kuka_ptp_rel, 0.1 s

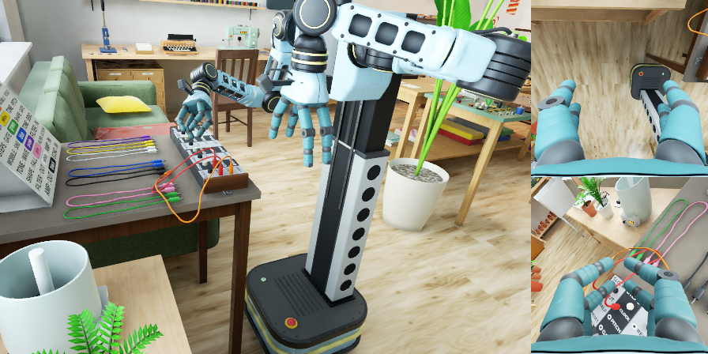R joints -3 18 -7 122 57 -73 76, 449 -83 163, 39 73 -56, 64 -65 -40, 12, tips 19 -15 131, 19 14 130, -19 13 131, -19 -14 130. L joints 90 88 -78 123 -83 101 -55, 368 362 291, 0 0 -100, 0 -100 0, 112, tips 19 66 131, 19 -66 131, -19 -66 131, -19 66 131. Torso joints 759. Base. Camera 699 867 525, -42 -79 -46, -90 43 8

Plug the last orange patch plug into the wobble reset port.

R: PTP_REL {A1 6.05, A2 0.33, A3 -3.29, A4 -3.77, A5 -1.99, A6 -5.22, A7 2.82}
R: GRIP(13.8)
